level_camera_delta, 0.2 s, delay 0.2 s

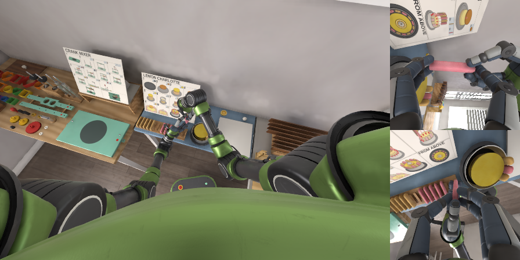R -55 727 431, 0 100 0, 87 0 -50, 6, tips 0 -11 145, 12 12 146, -12 11 146. L -60 762 424, 66 -2 75, -2 -100 -1, 79, tips 0 47 145, 12 -47 147, -12 -50 147. Base. Camera 933, 0 91 42, 100 0 0

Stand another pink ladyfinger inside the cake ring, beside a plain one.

R507500505504495502494t500511495i500491497m500489496 L479514485482497512514t500510500i500490500m500490500 B500500500
